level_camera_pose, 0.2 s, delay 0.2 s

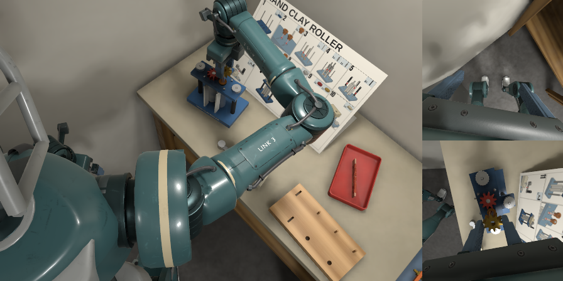R 60 778 611, 1 100 0, 59 -1 80, 36. L -349 959 378, 2 99 17, 99 1 -13, 110. Base. Camera 981, 3 89 45, 100 -3 0
R515695403501600500559499580036 L413740345502599517599501487110 B500500500

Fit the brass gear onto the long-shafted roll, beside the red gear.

R515695402501600500560499580032 L413740344
